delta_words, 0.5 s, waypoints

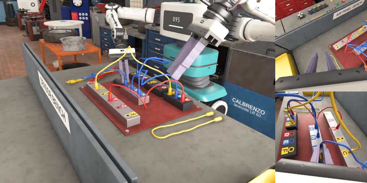R -57 395 1014, 13 76 -63, -98 0 -20, 13. L 105 208 603, -56 82 -8, -13 0 99, 30. Base. Camera 1342, 0 41 91, 100 -1 0

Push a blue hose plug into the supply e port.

R right 1 down 19 away 4 tipaway 2 close 13 L left 1 down 1 near 1 cw 1 B501500500
